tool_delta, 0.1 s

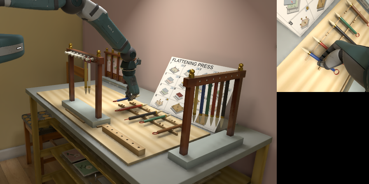R -33 398 1276, -30 79 53, 51 60 -61, 0, tips 15 36 124, 16 57 126, 6 43 67. Base. Camera 462, 1 28 96, 100 -5 0

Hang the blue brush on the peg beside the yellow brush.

R495463457500496481500t502512496i502488496m500500498 B500500500
